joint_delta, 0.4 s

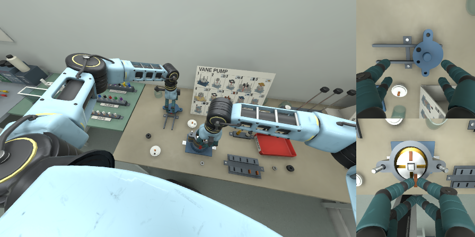R joints 84 22 -100 113 -100 81 -10, 355 -12 941, 0 0 -100, 21 -98 0, 0, tips 19 -8 130, 19 8 131, -19 6 130, -19 -4 130. L joints 86 38 -110 76 -87 67 50, 543 233 883, 0 0 -100, 98 20 0, 88, tips 18 52 131, 19 -52 131, -19 -53 131, -19 52 131. Torso joints 758. Base. Head 21 57. Camera 120 27 1445, 51 20 -84, 37 -93 0

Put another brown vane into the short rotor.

R487484494480495490498500t500516492i500476487m500479488r500521487 L500500500500500500500499i500500500m500500500r500500500 B500500500
